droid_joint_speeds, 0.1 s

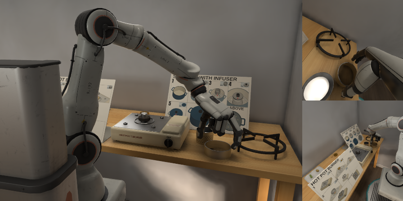R joints 40 7 111 -61 68 78, 383 -429 64, 1 0 -100, -40 -92 0, 121, tips 21 -6 177, 34 137 178, 9 137 178, -14 59 84, -31 57 77. Torso joints 352. Base. Camera -534 -368 451, 94 22 -25, 22 -97 0

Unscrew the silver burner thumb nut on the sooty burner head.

[-0.34, 0.12, -0.44, -0.17, 1.36, 0.31, 0.30, 0.000, 0.020, 0.000, -0.005, -0.016, 0.000, 0.000, -0.015, 0.000, 0.000, 0.000, 0.000, 0.000, 0.000, 0.000, 0.000, 0.000, 0.000, 0.00]
